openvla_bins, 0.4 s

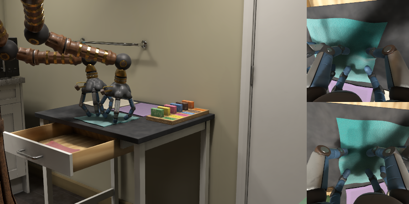R -189 70 2049, -15 93 33, -6 -34 94, 84, tips 0 -54 178, 49 0 177, 0 49 177, -51 1 177. L -288 53 2135, 15 99 6, -99 16 -5, 75, tips 0 47 179, 47 0 179, 0 -47 179, -46 0 178. Base. Camera 1327, 0 -98 -20

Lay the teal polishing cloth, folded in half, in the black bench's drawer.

130 129 127 128 128 128 105 128 123 131 139 128 132 128 138 132 118 128 132 126 127 129 128 128 128 44 128 119 125 117 128 124 128 140 124 139 128 124 128 128 128
